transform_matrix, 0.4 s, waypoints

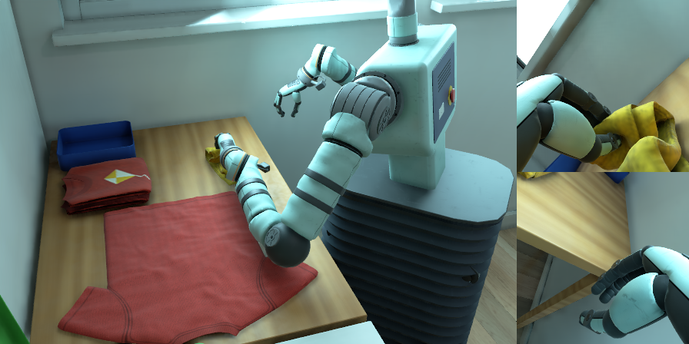R 421 -152 846, 0 0 -100, 94 35 0, 19, tips 13 24 105, 18 56 105, 4 55 105. L 493 117 825, 55 -44 -71, -56 44 -70, 5, tips 12 -30 104, 18 -48 105, 3 -48 105. Base. Camera -192 1156 1536, 41 -74 -53, -88 -48 0
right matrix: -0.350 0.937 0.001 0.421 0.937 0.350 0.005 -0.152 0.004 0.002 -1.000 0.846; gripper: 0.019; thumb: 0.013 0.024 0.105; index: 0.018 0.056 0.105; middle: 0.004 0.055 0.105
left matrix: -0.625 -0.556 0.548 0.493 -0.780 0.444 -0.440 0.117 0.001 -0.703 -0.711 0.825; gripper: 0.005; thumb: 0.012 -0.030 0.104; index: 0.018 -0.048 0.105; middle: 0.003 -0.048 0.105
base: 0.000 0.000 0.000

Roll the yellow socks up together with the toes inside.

right matrix: -0.342 0.940 -0.001 0.421 0.940 0.342 0.004 -0.152 0.004 0.000 -1.000 0.845; thumb: 0.013 0.023 0.105; index: 0.018 0.055 0.105; middle: 0.004 0.056 0.105
left matrix: -0.625 -0.638 0.450 0.484 -0.781 0.509 -0.363 0.124 0.002 -0.578 -0.816 0.821; gripper: 0.057; thumb: 0.013 -0.003 0.104; index: 0.018 -0.075 0.105; middle: 0.003 -0.072 0.105
